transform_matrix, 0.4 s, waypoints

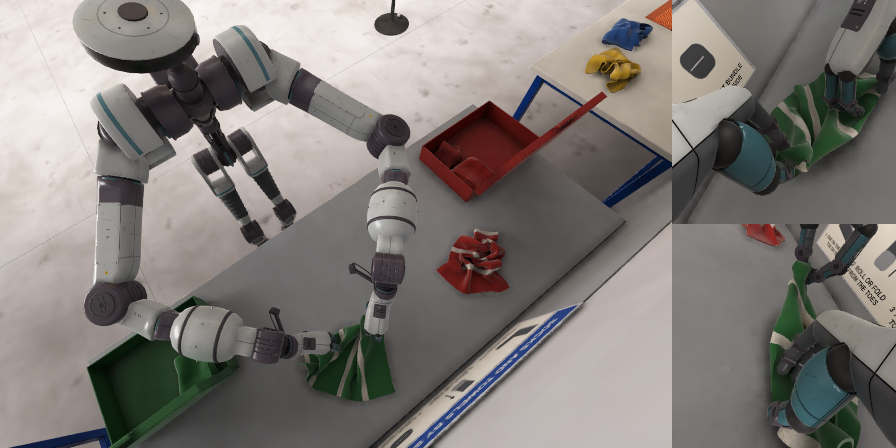R 789 -107 847, 1 2 -100, 59 81 2, 40, tips 22 28 153, 30 88 155, 6 88 154. L 848 70 927, 0 1 -100, -72 69 1, 0, tips 22 -50 152, 30 -73 153, 6 -69 154. Base. Camera 942 -53 1988, -38 20 -90, 58 81 -7
right matrix: -0.807 0.591 0.010 0.789 0.591 0.807 0.019 -0.107 0.003 0.021 -1.000 0.847; gripper: 0.040; thumb: 0.022 0.028 0.153; index: 0.030 0.088 0.155; middle: 0.006 0.088 0.154
left matrix: -0.692 -0.722 -0.002 0.848 -0.722 0.692 0.009 0.070 -0.005 0.008 -1.000 0.927; gripper: 0.000; thumb: 0.022 -0.050 0.152; index: 0.030 -0.073 0.153; middle: 0.006 -0.069 0.154
base: 0.000 0.000 0.000

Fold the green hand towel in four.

right matrix: -0.807 0.591 0.010 0.789 0.591 0.806 0.018 -0.107 0.003 0.020 -1.000 0.842; index: 0.030 0.088 0.154; middle: 0.007 0.088 0.155
left matrix: -0.692 -0.722 -0.002 0.849 -0.722 0.692 0.009 0.069 -0.005 0.008 -1.000 0.928; thumb: 0.025 -0.076 0.140; index: 0.029 -0.057 0.147; middle: 0.007 -0.059 0.149
